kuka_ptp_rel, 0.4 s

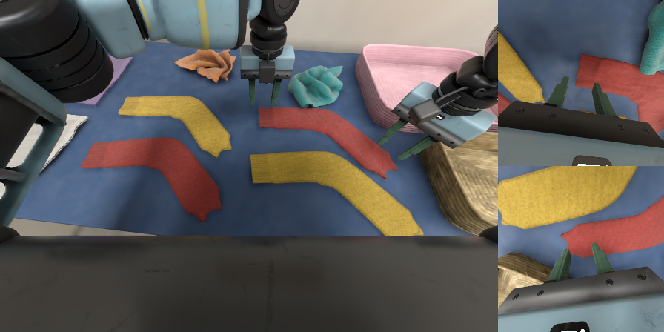R joints 145 69 -104 123 -81 90 -75, 432 -326 71, 0 1 -100, 79 61 0, 40. L joints 136 -1 -101 60 106 -87 59, 585 -37 70, -1 0 -100, -2 -100 0, 45. Torso joints 292. Base. Head 0 61. Camera 214 0 374, 48 0 -88, 0 -100 0

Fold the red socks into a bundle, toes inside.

R: PTP_REL {A1 -0.51, A2 0.37, A3 -0.25, A4 -0.11, A5 -0.57, A6 -0.41, A7 0.32}
L: PTP_REL {A1 -0.40, A2 -0.58, A3 -0.09, A4 -0.79, A5 -0.20, A6 0.12, A7 -0.20}
